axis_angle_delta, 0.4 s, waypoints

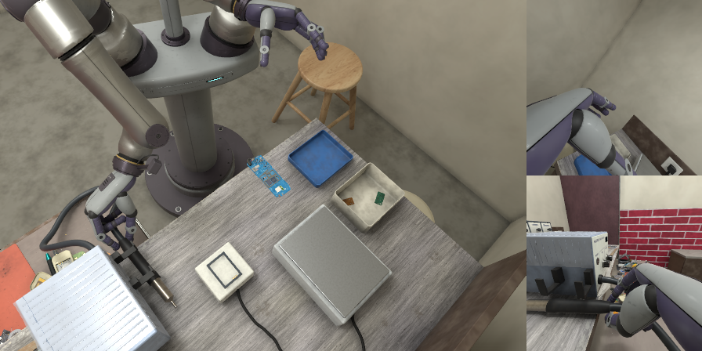R 592 -245 12, 62 0 -78, 21 -96 17, 0, tips 14 35 136, 24 66 137, 5 33 91, -11 27 75. L 389 197 244, 97 -5 -23, -8 -99 -12, 106, tips 17 12 136, 28 -115 137, 5 -116 138, -18 -116 134. Camera 908 -76 781, -43 20 -88, 32 95 6

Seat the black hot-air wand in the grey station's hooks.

right position: -1.0 2.5 1.2; rotation: -0.03 -0.17 -0.98 0.5; thumb: 0.4 1.5 -0.4; index: -0.1 -1.3 -0.5; middle: 0.0 -0.2 -0.7; ring: 0.0 0.0 -0.6
